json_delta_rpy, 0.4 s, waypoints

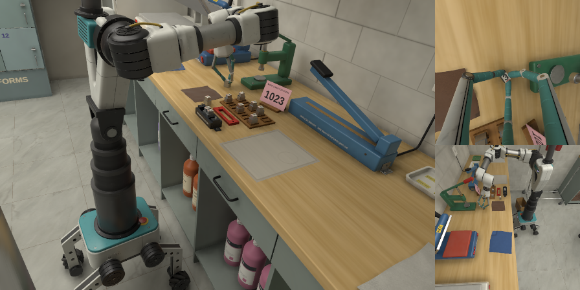R 612 149 898, 36 13 -93, 73 -66 19, 14, tips 0 -15 199, 7 5 197, -13 10 200. Base. Camera -201 -948 1424, 49 68 -55, 84 -54 8

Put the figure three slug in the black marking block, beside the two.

{"arm": {"position": {"x": -5.3, "y": -5.7, "z": 38.1}, "rotation": {"roll": 0.0, "pitch": 0.1, "yaw": -2.0}, "grip": 0.00, "thumb": {"thumb_x": 0.0, "thumb_y": 7.3, "thumb_z": -2.0}, "index": {"index_x": -1.3, "index_y": 0.9, "index_z": -0.2}, "middle": {"middle_x": 7.4, "middle_y": -10.5, "middle_z": -3.2}}, "base": {"forward": 0.0, "left": 0.1, "turn_left": 0.0}}
